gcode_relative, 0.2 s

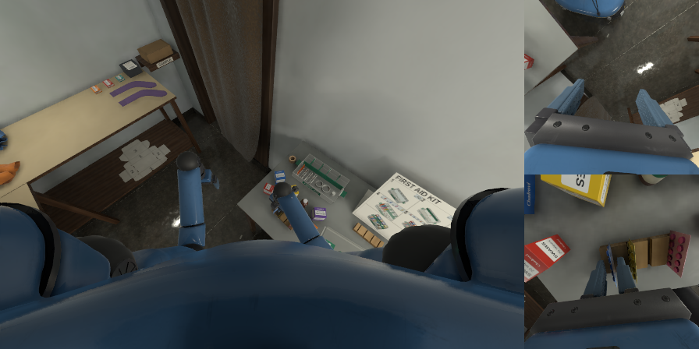R 368 -93 48, 0 0 -100, -75 -67 0, 22. L 435 247 196, 4 1 -100, 0 100 1, 94. Base. Camera 95 -2 938, 47 -1 -88, -3 -100 0

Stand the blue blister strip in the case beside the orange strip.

T1 G91 G1 X0.1 Y0.0 Z-1.5
